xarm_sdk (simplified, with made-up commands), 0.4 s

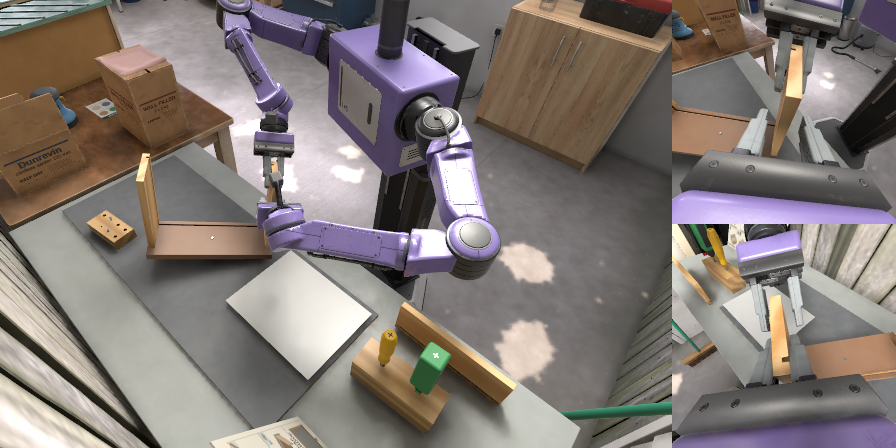R 404 74 969, 37 73 -57, 93 -32 18, 19. L 426 127 952, -19 -85 -50, -93 32 -18, 45. Base. Camera 644 773 1624, -35 -58 -74, -88 48 4
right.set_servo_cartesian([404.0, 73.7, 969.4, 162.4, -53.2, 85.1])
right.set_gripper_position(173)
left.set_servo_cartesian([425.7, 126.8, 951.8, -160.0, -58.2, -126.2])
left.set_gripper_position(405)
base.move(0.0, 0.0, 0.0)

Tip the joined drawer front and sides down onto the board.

right.set_servo_cartesian([403.6, 73.2, 970.1, 161.6, -53.1, 85.7])
right.set_gripper_position(2)
left.set_servo_cartesian([419.5, 99.3, 935.6, -160.1, -58.2, -126.1])
